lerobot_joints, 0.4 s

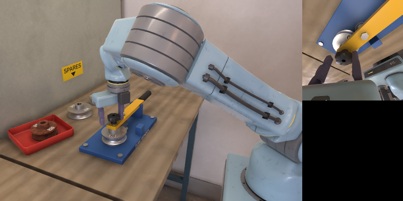R joints -47 58 -80 111 38 85 134, 524 -13 96, 0 0 -100, -57 -82 0, 52. Torso joints 505. Base. Camera 227 547 446, 30 -86 -42, -94 -34 4
{"j1.pos": -47.1, "j2.pos": 58.1, "j3.pos": -80.4, "j4.pos": 111.3, "j5.pos": 37.6, "j6.pos": 84.6, "j7.pos": 133.8, "grip.pos": 72, "t1.pos": 505.4, "forward.pos": 0.0, "left.pos": 0.0, "turn_left.pos": 0.0}

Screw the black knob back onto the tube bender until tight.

{"j1.pos": -44.1, "j2.pos": 53.7, "j3.pos": -75.0, "j4.pos": 109.7, "j5.pos": 35.3, "j6.pos": 79.0, "j7.pos": 116.2, "grip.pos": 72, "t1.pos": 504.5, "forward.pos": 0.0, "left.pos": -0.1, "turn_left.pos": 0.0}
